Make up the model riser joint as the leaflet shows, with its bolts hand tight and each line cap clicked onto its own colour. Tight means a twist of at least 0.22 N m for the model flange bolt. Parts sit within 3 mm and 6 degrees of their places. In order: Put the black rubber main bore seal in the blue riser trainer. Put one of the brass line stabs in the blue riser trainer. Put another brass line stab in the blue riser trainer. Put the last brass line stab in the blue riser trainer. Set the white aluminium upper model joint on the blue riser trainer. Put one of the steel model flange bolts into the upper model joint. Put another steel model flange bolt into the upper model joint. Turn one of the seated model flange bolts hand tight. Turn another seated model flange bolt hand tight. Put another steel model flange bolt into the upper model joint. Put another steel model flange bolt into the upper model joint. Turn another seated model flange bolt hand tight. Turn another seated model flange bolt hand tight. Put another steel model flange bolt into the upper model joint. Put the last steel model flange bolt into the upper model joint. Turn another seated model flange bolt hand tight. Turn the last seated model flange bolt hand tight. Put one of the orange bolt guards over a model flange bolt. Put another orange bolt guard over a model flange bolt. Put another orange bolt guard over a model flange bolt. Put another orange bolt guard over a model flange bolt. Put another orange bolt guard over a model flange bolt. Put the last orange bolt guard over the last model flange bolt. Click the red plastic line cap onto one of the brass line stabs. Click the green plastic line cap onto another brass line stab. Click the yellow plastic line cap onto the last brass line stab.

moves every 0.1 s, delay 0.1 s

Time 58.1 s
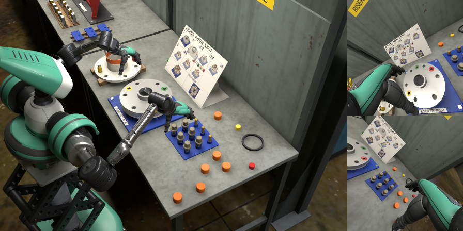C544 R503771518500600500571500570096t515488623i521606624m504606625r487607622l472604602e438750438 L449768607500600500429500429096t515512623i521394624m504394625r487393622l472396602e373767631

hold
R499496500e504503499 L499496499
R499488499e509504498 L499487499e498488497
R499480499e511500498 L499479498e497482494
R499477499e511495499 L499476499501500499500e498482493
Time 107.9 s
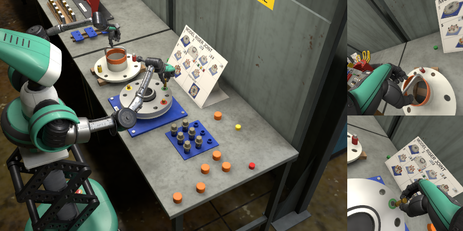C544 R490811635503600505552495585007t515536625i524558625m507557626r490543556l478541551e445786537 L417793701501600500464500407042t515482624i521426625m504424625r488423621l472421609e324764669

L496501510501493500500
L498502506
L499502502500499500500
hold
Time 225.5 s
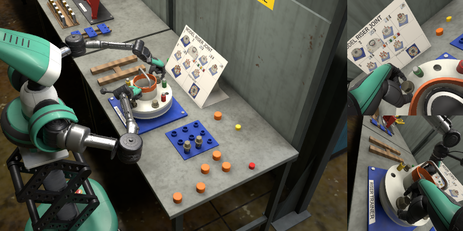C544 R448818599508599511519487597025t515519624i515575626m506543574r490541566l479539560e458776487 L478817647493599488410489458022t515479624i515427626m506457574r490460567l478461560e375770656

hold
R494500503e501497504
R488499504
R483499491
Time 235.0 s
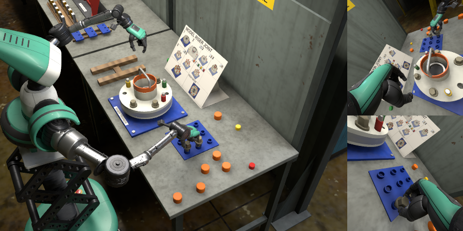C544 R516832543500600500552500586013t515527624i515566626m507543574r490541566l479540559e448777461 L456777656499600500405500530022t515479624i515427625m506457574r490460566l479461560e356760666

R500501500t501513496i502486495m500500497r500500497
Rt501516496i502485496m500500497l500500497
Rm500500497r500500497
Rm500500497r500500497l501500498
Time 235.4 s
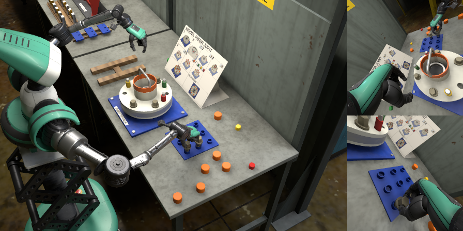C544 R516832543500600500552500586010t515529624i515565625m507543571r490541563l479540557e448777461 L456777656499600500405500530022t515479624i515427625m506457574r490460566l479461560e356760666

R499499500m500500497l501501498
Ri502485496m500500497r499500497l500501498
R500498500
Rm500500497r500501497l500500498
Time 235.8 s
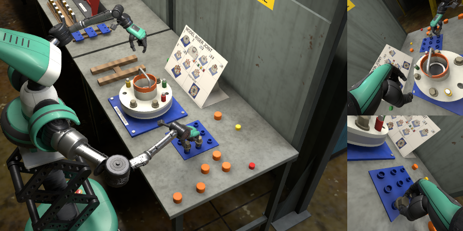C544 R516832543500600500552500586010t515529624i515565625m507543567r490541560l479541554e448777461 L456777656499600500405499530022t515479624i515427625m506457574r490460566l479461560e356760666

R500497500
R500496500m500500497r500501498l500501498
R500492500 L499499500
R499486500
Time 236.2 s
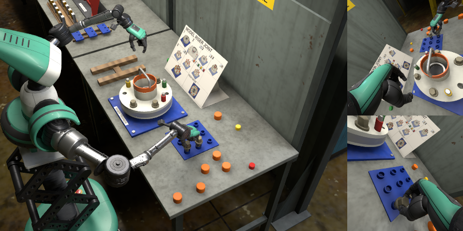C544 R516831543500600500552500586010t515529624i515565625m507543564r490542557l478541552e448777461 L456777656499600500405499530022t515479624i515427625m506457574r490460566l479461560e356760666

R498474499m500502499r500501499l500500499
R494462498499502500500
R483455496500505499500
R470455495500508500500
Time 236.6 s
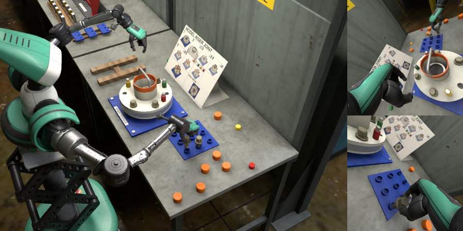C544 R514819542500600500553500585011t515529624i515565625m507545563r490542556l478541551e448775460 L456776656499600500405499530022t515479624i515427625m506457574r490460566l479461560e356760666

R459459501500509500500
R453466511500510500500
R452473522500510500500
R454478530500510500500
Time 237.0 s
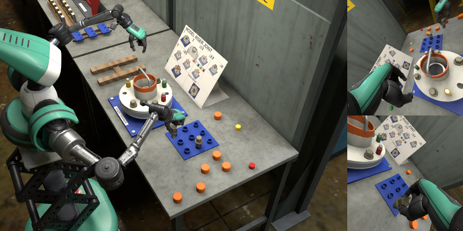C544 R497804544501600500564500576011t515529624i515565625m507545563r490542556l478541551e443769452 L456776656499600500405499530022t515479624i515427625m506457574r490460566l479461560e356760666

R456481536500509501500e514496517
R458482539500508501500e520496528
R460484542500507500500e523497536
R461486544500507500500e524498544
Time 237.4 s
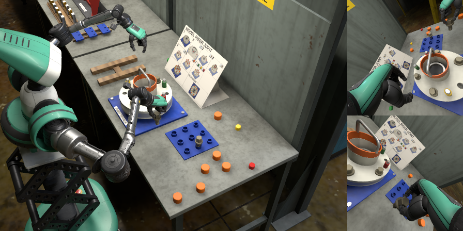C544 R479797559500600500574500567011t515529624i515565625m507545563r490542556l478541551e448768459 L456777656499600500405499530022t515479624i515427625m506457574r490460566l479461560e356760666

R463487546500506500500e522496550
R464488547500505500500e519494555
R465490548500505500500e515492560
R465493548500506500500e511493561
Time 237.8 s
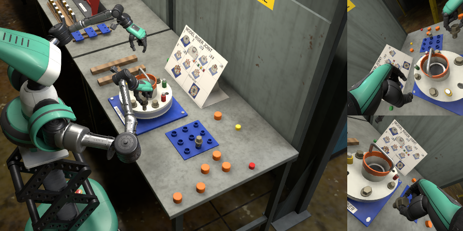C544 R463792579501600499579500561011t515529624i515565625m507545563r490542556l478541551e457766480 L456776656499600500405499530022t515479624i515427625m506457574r490460566l479461560e356759666

R466495549501505500500e505494561
R467497549501505500500e499494561
R468500549500505500500e493494561
R469504549500504500500e488495559
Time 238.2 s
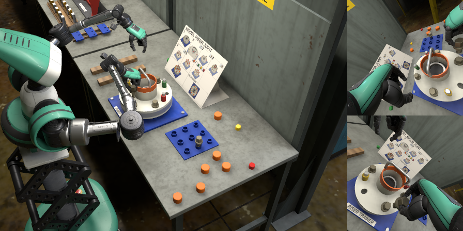C544 R450791599500600499584500554011t515529624i515565625m507545563r490542556l478541551e459763506 L456776656499600500405499530022t515479624i515427625m506457574r490460566l479461560e356760666

R470510549501504500500e484498554
R473517546501503500500
R479522535501502500500
R487525522501502500500
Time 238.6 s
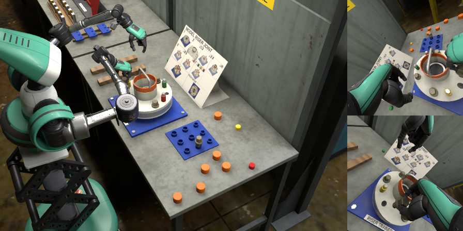C544 R438796620500600499587500549011t515529624i515565625m507545563r490542556l478541551e453762530 L456776656499600500405500530022t515479624i515427625m506457574r490460566l479461560e356759666

R494520510
R498513503
R499505500
R499501500
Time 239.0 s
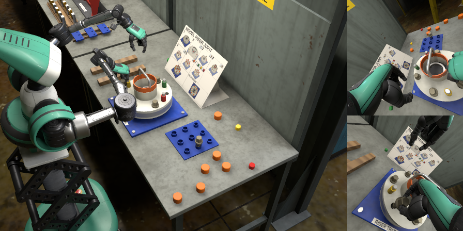C544 R435804624500600500588500548011t515529624i515565625m507545563r490542556l478541551e450766536 L456776656499600500405499530022t515479624i515427625m506457574r490460566l479461560e356760666

hold
hold
hold
R500499499
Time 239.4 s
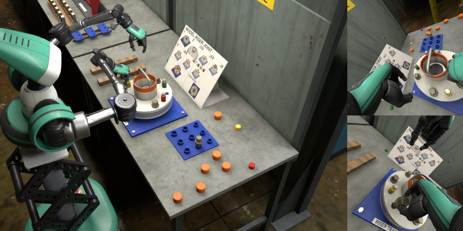C544 R435804624500600500588500548011t515529624i515565625m507545563r490542556l478541551e450767536 L456776656499600500405500530022t515479624i515427625m506457574r490460566l479461560e356760666

R500501499
R501503500
R501504500
R500504500
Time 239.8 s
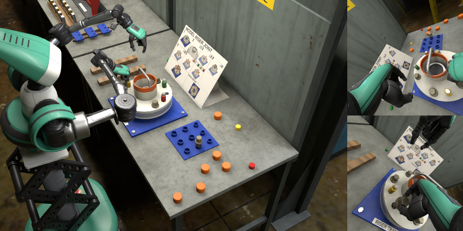C544 R436806624500600500588500548011t515529624i515565625m507545563r490542556l478541551e450767535 L456776656499600500405500530022t515479624i515427625m506457574r490460566l479461560e356760666

R500504499
R500504499
R500504499
R500504500
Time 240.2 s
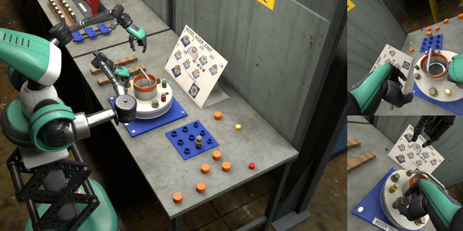C544 R436808624500600500588500548011t515529624i515565625m507545563r490542556l478541551e450768535 L456776656499600500405500530022t515479624i515427625m506457574r490460566l479461560e356760666

R500504500
R499504500
R499505500
R500505500
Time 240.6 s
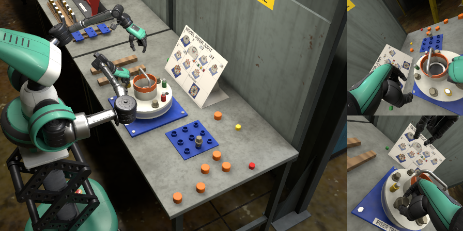C544 R436810624500600500588500548011t515529624i515565625m507545563r490542556l478541551e450769535 L456776656499600500405500530022t515479624i515427625m506457574r490460566l479461560e356760666

R500504500e500498500
R500504499
R499504499
R499504500
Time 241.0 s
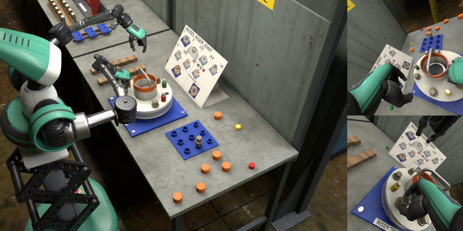C544 R436813624500600500588500548011t515529624i515565625m507545563r490542556l478541551e450770535 L456776656499600500405500530022t515479624i515427625m506457574r490460566l479461560e356759666

R500504500
R500505500
R499504499
R499504499
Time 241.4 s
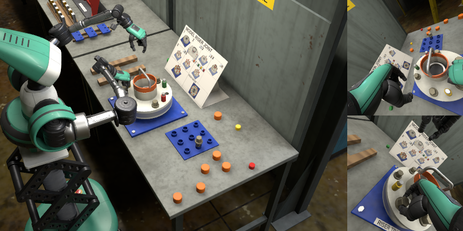C544 R436815624500600500588500548011t515529624i515565625m507545563r490542556l478541551e450771535 L456777656499600500405499530022t515479624i515427625m506457574r490460566l479461560e356759666

hold
R499501499
R499499500
hold
R499499499
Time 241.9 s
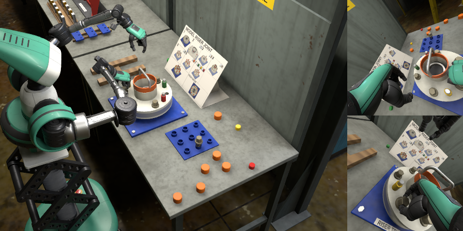C544 R436816624500600500588500548011t515530624i515565625m507545563r490542556l478541551e450771535 L456777656499600500405500530022t515479624i515427625m506457574r490460566l479461560e356759666

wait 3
Rt501507498i502491497
Rt500501500i500499500
R499498499t500499500i500501500
R499497500t500498500i500501500
R500493500t500498500i500501500
